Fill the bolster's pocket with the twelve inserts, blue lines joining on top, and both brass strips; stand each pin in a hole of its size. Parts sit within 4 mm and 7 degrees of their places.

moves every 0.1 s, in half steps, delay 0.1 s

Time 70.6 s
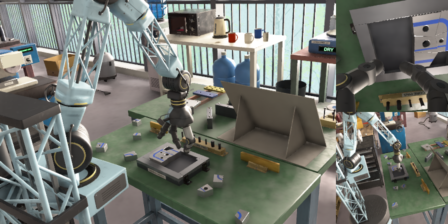C522 R503665554500600501441499581025t500474676i530621660m500523678r470625657e453504504

R554500385498486501500t500504499i500502498m500491498r500499501
R554500385498486501500t500501500i500504497m500499500r500500499
R554500385497488499500t500502500m500496499r500500499
R556500384497488499500t500507498i500501499m500491497r500498502
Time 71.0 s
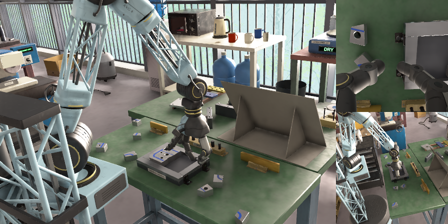C522 R515665529499600501434499575019t500476675i530622660m500518677r470623659e455504494

R556500386497488499500t500501501i500502498m500502501r500505496e521508450
R555502386497488499500m500504501r500505496
R556502384499486498500
R554508385499486498500
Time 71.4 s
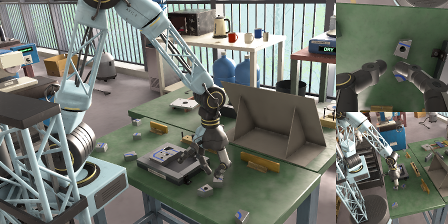C522 R528665504499600501427499568018t500478676i530624657m500519678r470624658e460506483

R552516390497488499500
R544528404497490499500
R537534422497492499500
R525528446497494499500
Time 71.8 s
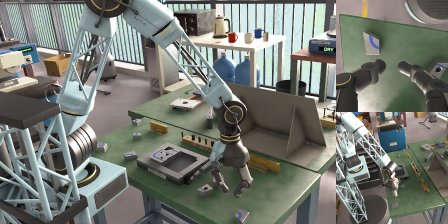C522 R539670482500600501421499561020t500477676i530625657m500521678r470625657e469511472

R517518469499496498500
R506508489
hold
hold
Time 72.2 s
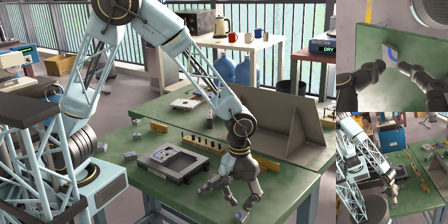C522 R542673475500600500419500559020t500477676i530625657m500521678r470625657e471513470

hold
R503508501498498501500
R503518503
R503528503
